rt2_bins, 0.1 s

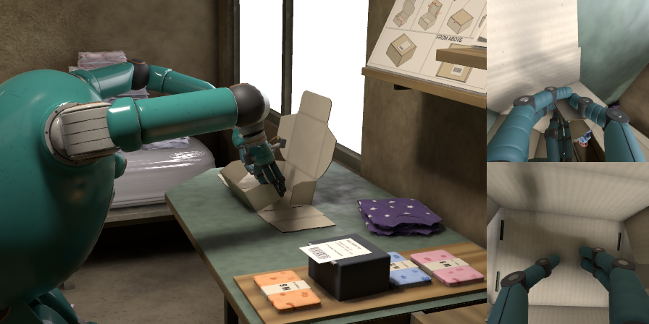R 591 39 21, 30 -5 -95, 12 -99 9, 29, tips 0 -21 144, 12 25 147, -12 27 147. L 625 174 44, 29 -53 -80, 89 -15 42, 2, tips 0 8 140, 12 -2 139, -12 -20 145. Base. Camera -75 -1456 571, 35 90 -27, 93 -36 0

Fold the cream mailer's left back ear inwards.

0 128 128 128 128 128 128 167 128 128 128 128 128 128 128 128 128 132 123 126 126 128 135 255 128 127 128 128 128 128 128 129 128 128 128 128
